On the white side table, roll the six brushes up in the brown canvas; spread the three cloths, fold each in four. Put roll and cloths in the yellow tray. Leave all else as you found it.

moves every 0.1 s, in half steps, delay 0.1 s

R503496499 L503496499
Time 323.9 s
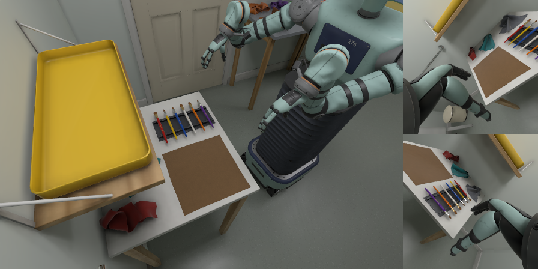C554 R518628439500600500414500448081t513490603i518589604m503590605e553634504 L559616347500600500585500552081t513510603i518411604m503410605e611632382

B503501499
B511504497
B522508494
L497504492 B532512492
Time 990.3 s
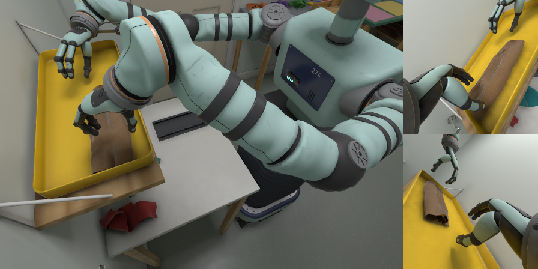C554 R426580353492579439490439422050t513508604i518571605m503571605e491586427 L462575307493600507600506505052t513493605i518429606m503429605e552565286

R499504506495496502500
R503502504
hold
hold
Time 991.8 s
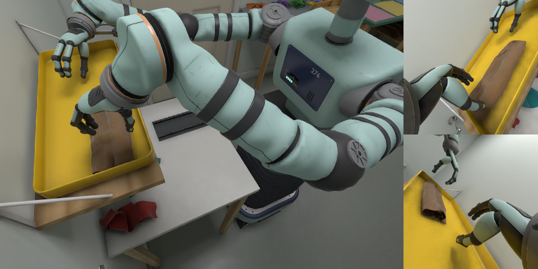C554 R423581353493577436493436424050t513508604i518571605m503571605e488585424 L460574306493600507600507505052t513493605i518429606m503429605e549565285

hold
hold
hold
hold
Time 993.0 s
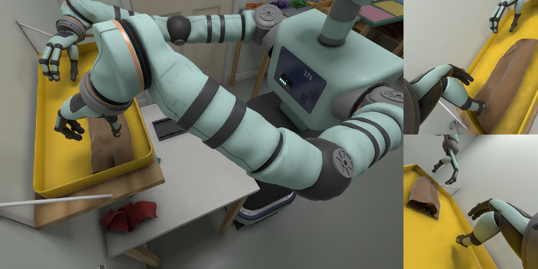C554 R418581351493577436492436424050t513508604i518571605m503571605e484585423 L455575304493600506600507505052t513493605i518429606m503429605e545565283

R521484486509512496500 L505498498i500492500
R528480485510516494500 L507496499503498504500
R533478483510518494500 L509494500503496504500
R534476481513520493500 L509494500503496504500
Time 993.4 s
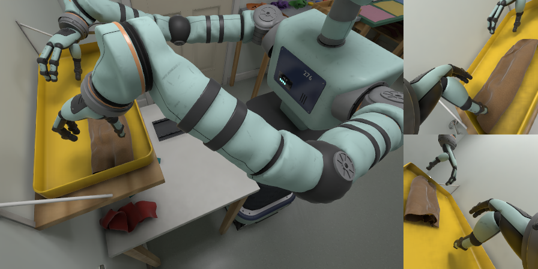C554 R422579348491581442483442421069t512499604i518580605m503580605e484587427 L455575304491599508599508507069t513501605i518420606m503420605e546566281

R533476478513520493500 L507494499504496504500
R533478478511520492500 L507496499505496503500
R531480478511520492500 L507496499504496502500
R530482479509518491500 L507496499503496504500
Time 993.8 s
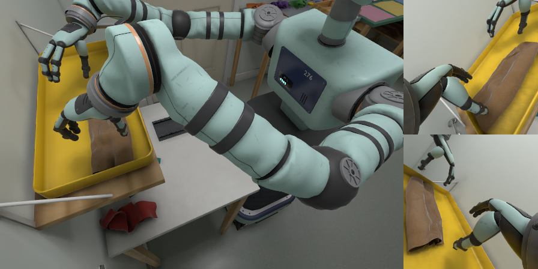C554 R428575344487587452467450420070t513498604i518580605m503581605e484584430 L456574304489599510599510510070t513502605i518420606m503420605e547566280

R529486481509518491500 L506496501503496504500
R527490482507516490500t500498500i500502500m500502500 L506496501503496504500t500504500i500496500m500496500
R524492483504514491500t500493499i500505500m500508500 L506498501503496504500t500509498i500491498m500491500
R521496484504514493500t500492499i500507499m500509500
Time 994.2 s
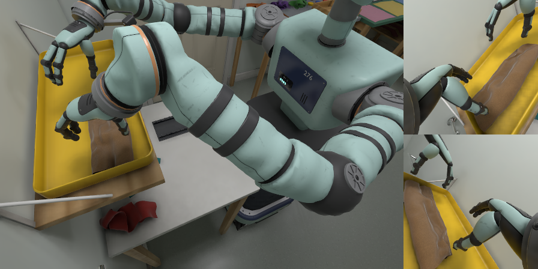C554 R434572340487591459453459422071t513498604i518581605m503581605e484579429 L457574304486598512598512514071t513503605i518419606m503419605e548567278

R521496484504514491500i500506499 L504498502504498502500i500495499
R521496484504514491500 L504496502503496504500
R520496483504514491500 L506496501503496504500
R521498484503514490500 L506498501503496504500
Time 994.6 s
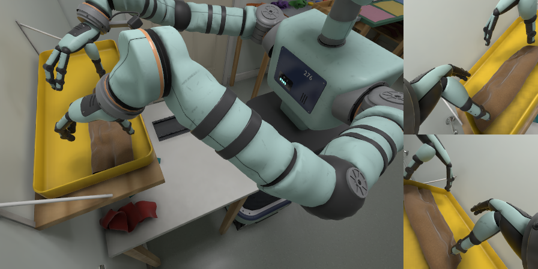C554 R438572336489593464442464427081t512490603i518589604m503589605e484576427 L457574304484598513598514516081t513511603i518410604m503411605e549568277

R521498484502514492500 L504498502503496504500
R520500483502514492500 L503498504503498504500
R520500483502514492500 L503498504503498504500
R519498485504514493500 L505498503503496504500
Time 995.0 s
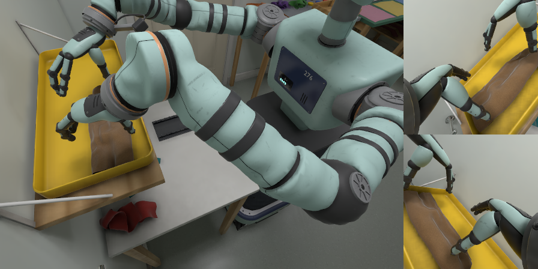C554 R442573332492594467432470433081t512489603i518589604m503590605e485573424 L457574304481597515597516519081t513511603i518411604m503411605e550568276

R518498487504512493500
R516500486502510492500 L504498502503498504500
R514502489502510492500 L503498504503498504500
R513500491503510495500 L504498502502498501500
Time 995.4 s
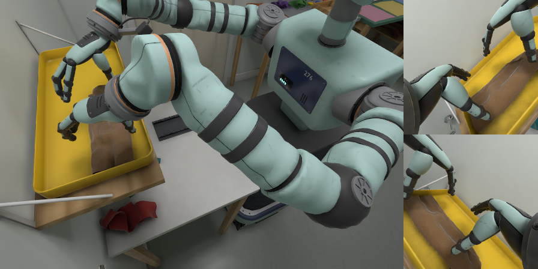C554 R446573329494595469424476440081t512489603i518589604m503590605e486570420 L457575305478596516596518522081t513511603i518411604m503411605e551569274

R513500493502508496500 L504498502502498501500
R512502495500506496500
R511502496 L505498503
R507502499501502498500 L505498503499498502500
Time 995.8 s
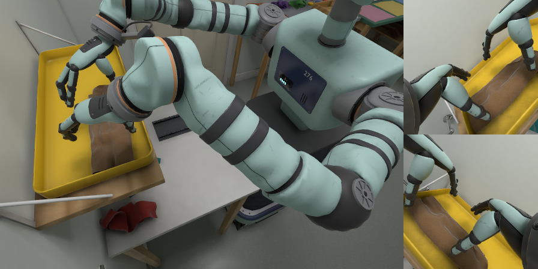C554 R448574327496595471419480444081t512489603i518589604m503590605e486569418 L458575305477596517595519523081t513511603i518411604m503411605e551570274

R505506503 L504502502
R505508503 L504508502500500500500
R504514502 L503514504
R504520502 L504518504
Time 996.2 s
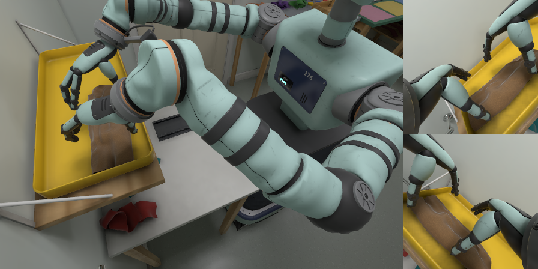C554 R449576326497596471419481445081t512489603i518589604m503590605e486570418 L458576305476596517595520524081t513511603i518411604m503411605e551571273

R505522503 L505522503
R505522503 L504524502
R504522502 L504524502
R504520502 L505522503
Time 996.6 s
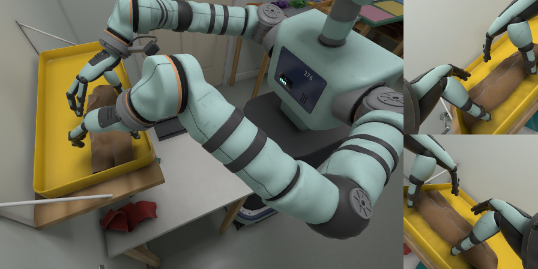C554 R449582327497596471419481445081t512489603i518589604m503590605e485573420 L458581305476596517595519524081t513511603i518411604m503411605e552574272

R504518502 L504518502
R504512502 L504512502
R502504501 L504504502
hold
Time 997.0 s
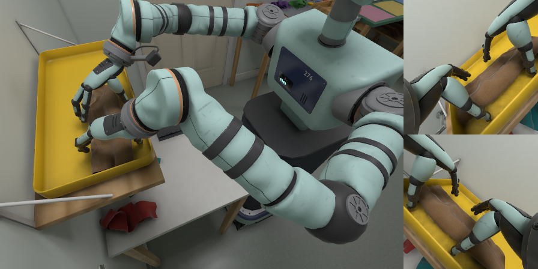C554 R449586327497596471419481445081t512489603i518589604m503590605e485575421 L458586306476596517595519524081t513511603i518411604m503411605e553576271

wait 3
R501498503
hold
R501496503
hold
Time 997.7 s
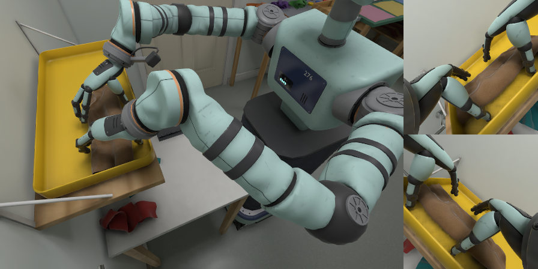C554 R449587327497596471419481445081t512489603i518589604m503590605e485576421 L459586305476596517595519524081t513511603i518411604m503411605e553577271

hold
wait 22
R502498501499500502500t500505501i500496501m500499500 Lt500495502i500505501m501504500
R500496500t500509503i500494502m500498501 L500498500499500502500t500491503i500503501m501502500
R500496500498498504500t500504501i500496501m500497500 L498498499498500504500t500496501i500501500m500502500
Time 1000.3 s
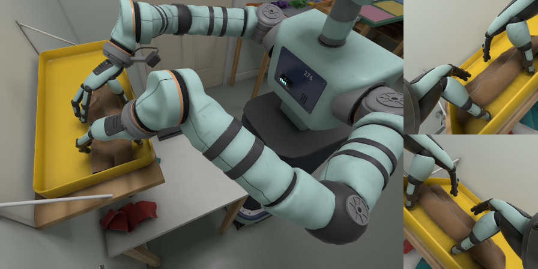C554 R449586327496596471419480445081t513492604i518587605m503589605e485576421 L458586305476596517595520524081t513509604i518414605m503413605e553577271

R501496498497498505500m500496500 L498496499497502505500i500501500m500502500
R498498499499498506500 L500496500497502505500
R498498499499498506500 L498496499497502505500
R498496499496498507500 L496496498496502507500
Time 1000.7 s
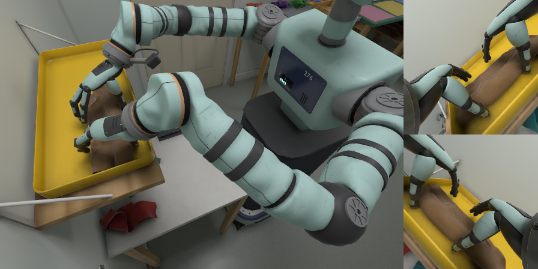C554 R448586326493595470421477444077t512495605i518584606m503585605e485576421 L457586305473595515595523522078t513506604i518415605m504415605e553577271

R496496498496500507500 L496496500496502507500
R496496498499500506500 L496496500496500507500
R496496498499498506500t500503500i500498500m500497500 L496498498497500505500t500496500i500503500m500503500
R496496498498498508500t500505500i500495500m500491500 L496498498496502504500t500494500i500506500m500505500
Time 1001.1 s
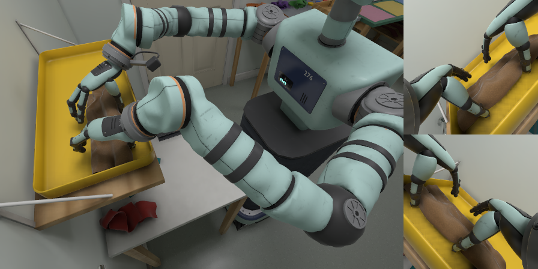C554 R446586325489594468422472444078t513494604i518584605m503585605e485577421 L456586304468594513594529521078t513506604i518416605m504415605e553579270

R495498497498498508500t500505500m500495500 L496496500496502504500t500494500m500505500
R494498499497498505500t500505500i500496500m500495500 L494496499496502507500t500494500i500505500m500505500
R494498499497498505500t500505500i500496500m500496500 L492498498496502507500t500495500i500505500m500505500
R492498498498498508500t500505500i500496500 L492498498495502506500t500497500i500501500m500501500
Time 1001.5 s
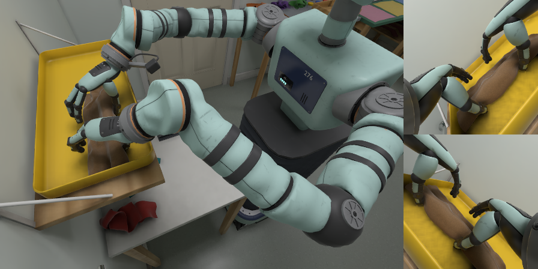C554 R445586325485593467425467443066t513500604i518578606m503578605e485578421 L454586304465593511593533518065t513499604i518422605m504421605e553579270

R490498497498498508500i500499500m500499500 L492496498496502504500t500493500i500504500m500502500
R490498497498498508500t500509500i500496500m500497500 L490496497496502504500t500488500i500507500m500504500
R490496497498498508500t500513500i500492500m500495500 L490496497496502507500t499500500i500501500m500503500
R490496497498498508500t499500500i500499500m500499500 L492496498496502507500
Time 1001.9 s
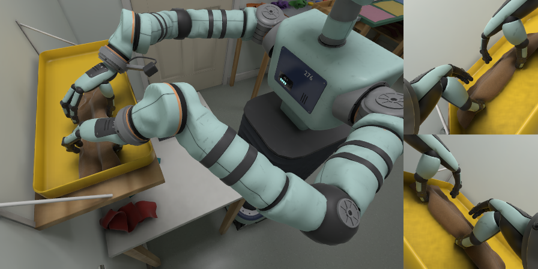C554 R442586324480592466428462442056t513506604i518574606m503575605e485579421 L451586303461592508592537516052t513491604i518428605m504425605e552580271

R492496498497498505500 L492496498496502507500t500506500
R492496498497498505500 L493496496497502505500
R492496498499498506500t500503500i500497500m500497500 L491498496497502505500t500497500i500503500m500503500
R490498497499498506500m500495500 L490498497497502505500t500494500i500505500m500505500
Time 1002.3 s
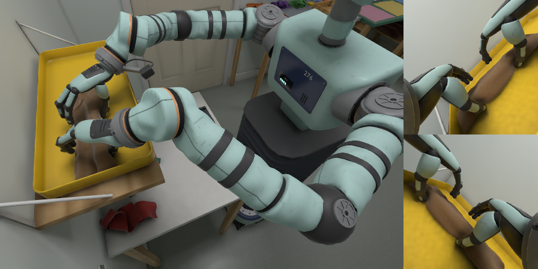C554 R439586323476590464430458442056t513505604i518574606m503574605e485580421 L449586302457590507590542513058t513496604i518426605m504426605e552581272

R488498496497500505500m500495500 L490498497497500505500i500505500m500505500
R488498496497500505500t500501500i500500499m500499500 L488498496497500505500t500498500i500501500m500501500
R489498499497498505500t500505500i500497500m500499500 L488498496497502505500t500494500i500504500m500502500
R489498499497498505500t500501500i500498500m500499500 L488498496497502505500t500498500i500501500m500501500
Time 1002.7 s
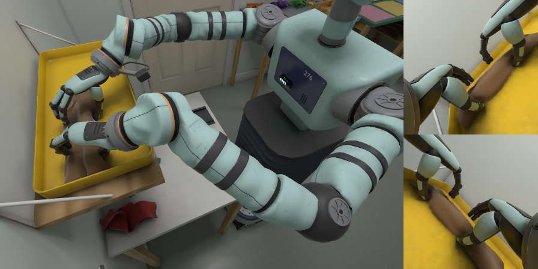C554 R436586322473589463433455442048t513509605i518570605m503570605e485581420 L446586301454589505588545512049t513491604i518430605m504430605e551582272

R488498496497500505500t500503500i500497500m500498500 L488498496497500505500t500493500i500505500m500503500
R488496496498500504500t500499500i500499500m500499500 L491498496t500501500i500501500m500501500
R488498496498500504500 L491498496498500504500i500499500
R490498497498500504500 L490496497498502504500i500498500
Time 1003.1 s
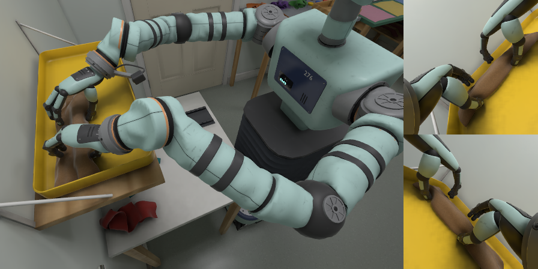C554 R433586321471587461434452442044t513511605i518568605m503568605e485582419 L443586300452587504587548511042t513487604i518433605m504432605e550583274

R492498498498500504500 L492496498498502504500i500499500
R494498499t499499500 L495498497
R496498500499500502500 L496498498499500502500
Lt499501500
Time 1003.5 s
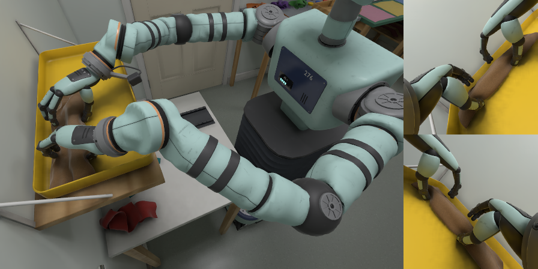C554 R431586321469586460435450442045t513511605i518568605m503568605e485582418 L441586299450586504586550509045t513489604i518432605m504432605e549583275

hold
hold
R506498501t498499500 L505498503
R511498501 L506498505
R513496502 L510496507
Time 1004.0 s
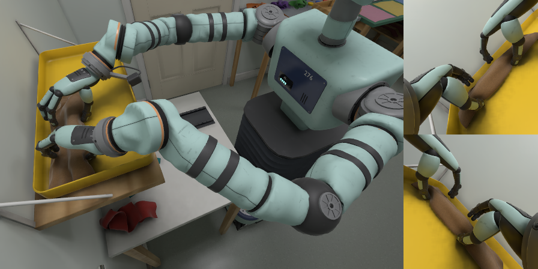C554 R431586321469586460436450442044t513511605i518568605m503568605e485582418 L441586299450586504586550509044t513489604i518432605m504432605e549583275

R513494502 L512494508t500502500
R513492502 L511492505
R510492503t501502500i500497500m500497500e500494500 L509490504t500497500i500503500m500503500
R507490504t501509500i500492500m500492500e500490500 L507488504t500491500i500508500m500508500
